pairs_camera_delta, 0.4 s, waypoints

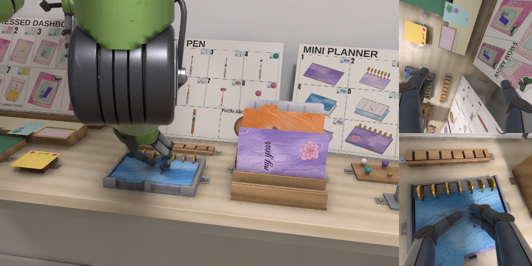R -98 64 940, 29 61 74, 94 -6 -33, 12, tips 0 -14 145, 12 15 147, -12 15 146. L -324 -232 1116, 6 94 33, -5 -33 94, 126, tips 0 75 145, 12 -74 147, -12 -74 147. Base. Camera 434, 3 -94 -35

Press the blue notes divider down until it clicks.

R: position x=+34 y=-42 z=-10 rotation rx=-1.4 ry=+5.9 rz=+6.4 grip=-4 thumb thumb_x=+0 thumb_y=+0 thumb_z=+0 index index_x=+0 index_y=-2 index_z=-1 middle middle_x=+0 middle_y=-2 middle_z=+0 | L: position x=+1 y=+0 z=+3 rotation rx=-0.1 ry=+0.0 rz=+0.0 | base forward=+0 left=+1 turn_left=+0.0
